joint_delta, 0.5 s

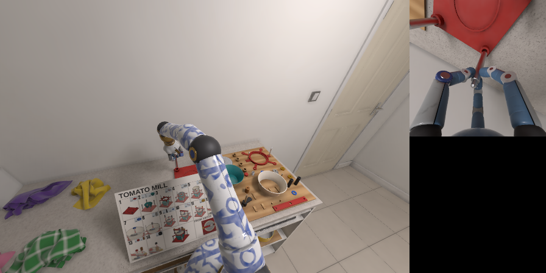R joints -4 46 19 66 -26 60 -62, 680 117 1029, 24 -10 -97, 2 99 -10, 9, tips 0 -13 145, 10 6 145, -11 7 145. Torso joints 579. Base. Camera 24 125 1621, 78 -24 -57, -30 -96 0

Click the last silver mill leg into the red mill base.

R495501484557479420533517t500528481i468483472m528477474 B500500500
